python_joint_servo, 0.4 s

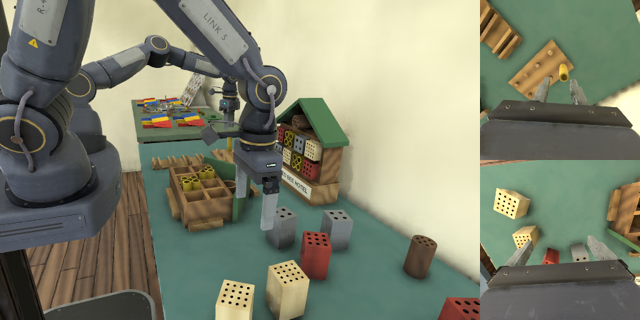R joints 5 25 -16 105 -17 46 -8, 423 -346 937, 0 0 -100, -1 100 0, 110. L joints 24 60 24 46 -42 76 -47, 629 383 913, -1 0 -100, 71 71 -1, 40. Torso joints 542. Base. Camera 223 -758 1201, 36 87 -35, 93 -36 4
right.servo_j([0.085, 0.432, -0.279, 1.833, -0.296, 0.799, -0.145])
right.gripper.move(0.110)
left.servo_j([0.424, 1.043, 0.422, 0.802, -0.728, 1.331, -0.818])
left.gripper.move(0.040)
torso.move(0.542)
base.move(0.000, 0.000, 0.000)

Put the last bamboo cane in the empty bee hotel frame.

left.servo_j([0.428, 1.080, 0.416, 0.727, -0.730, 1.346, -0.859])
